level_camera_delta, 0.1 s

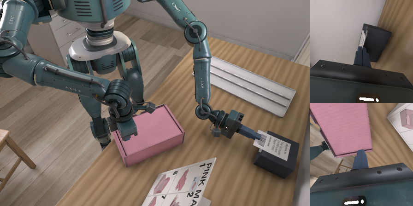R -94 609 391, -1 100 2, 43 2 -90, 0. L 370 665 426, 85 7 -52, -5 100 4, 0. Base. Camera 744, 0 75 66, 100 0 0

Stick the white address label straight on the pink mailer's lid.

L500492500 B500500500
